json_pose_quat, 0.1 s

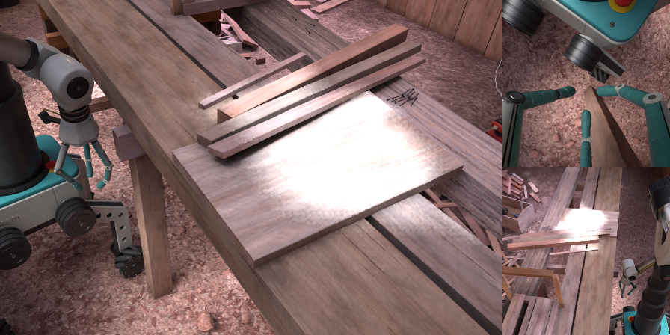R 122 -219 450, 2 9 -100, 100 4 2, 37, tips 0 -25 200, 21 13 200, -22 12 200. Camera -154 -1077 1203, 53 56 -64, 76 -65 5
{"arm": {"position": [0.122, -0.219, 0.450], "rotation": [0.026, -0.690, -0.722, -0.039], "gripper": 0.037, "thumb": [0.000, -0.025, 0.200], "index": [0.021, 0.013, 0.200], "middle": [-0.022, 0.012, 0.200]}}

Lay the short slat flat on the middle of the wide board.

{"arm": {"position": [0.111, -0.236, 0.497], "rotation": [0.018, -0.720, -0.686, -0.102], "index": [0.022, 0.013, 0.200]}}
